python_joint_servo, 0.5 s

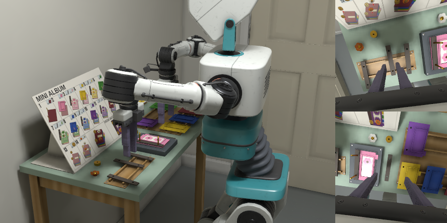R joints 90 39 -84 127 93 -95 92, 337 -124 79, 1 1 -100, -8 -100 -1, 87. L joints 112 44 -114 122 -81 75 -115, 372 170 54, 0 0 -100, -16 -99 0, 30. Torso joints 296. Base. Camera -188 1409 728, 30 -88 -36, -95 -32 0
right.servo_j([1.573, 0.689, -1.463, 2.218, 1.626, -1.651, 1.613])
right.gripper.move(0.087)
left.servo_j([1.952, 0.767, -1.989, 2.134, -1.413, 1.306, -2.010])
left.gripper.move(0.030)
torso.move(0.296)
base.move(0.000, 0.000, 0.000)

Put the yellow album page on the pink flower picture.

right.servo_j([1.476, 0.981, -1.492, 2.351, 1.527, -1.608, 1.449])
right.gripper.move(0.090)
